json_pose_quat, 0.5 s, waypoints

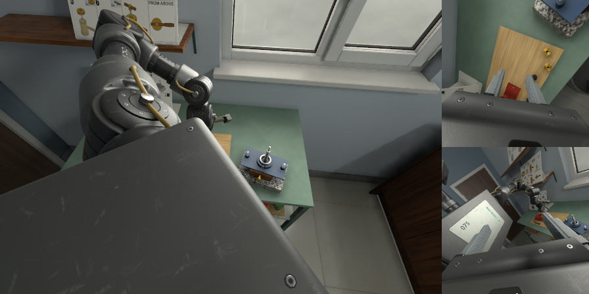R 362 -102 602, -37 93 -7, 88 32 -36, 110. L 301 527 196, 24 27 -93, -45 -82 -35, 44. Head 60 54. Camera 87 63 823, 30 51 -81, 86 -51 0
{"right": {"position": [0.362, -0.102, 0.602], "rotation": [0.625, -0.514, -0.520, -0.272], "gripper": 0.110}, "left": {"position": [0.301, 0.527, 0.196], "rotation": [0.164, -0.951, 0.249, -0.081], "gripper": 0.044}, "head": [1.039, 0.942]}

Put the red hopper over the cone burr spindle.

{"right": {"rotation": [0.625, -0.515, -0.520, -0.273]}, "left": {"position": [0.151, 0.660, 0.125], "rotation": [0.054, -0.947, 0.299, 0.100]}}
